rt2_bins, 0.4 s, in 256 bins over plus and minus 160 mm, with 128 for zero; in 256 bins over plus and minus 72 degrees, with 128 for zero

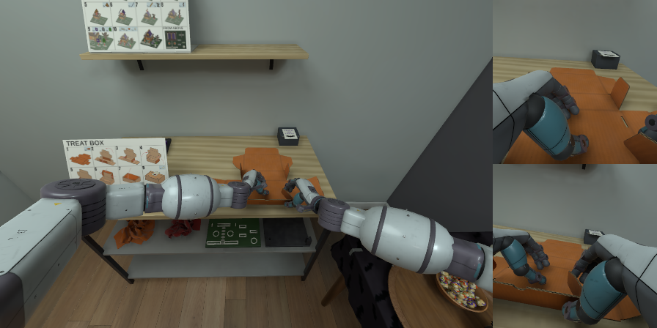R 670 -189 61, 38 40 -84, 93 -16 34, 49, tips 21 23 154, 29 93 155, 6 92 155. L 760 -92 25, 25 -57 -78, -96 -21 -16, 43, tips 25 -28 153, 30 -91 155, 7 -91 154. Base. Camera 126 -1 706, 76 -1 -65, -1 -100 0

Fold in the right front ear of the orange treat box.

0 128 129 126 128 128 128 158 128 129 128 128 129 127 128 124 128 128 128 128 128 128 128 159 128 128 128 128 128 128 128 128 128 128 128 128
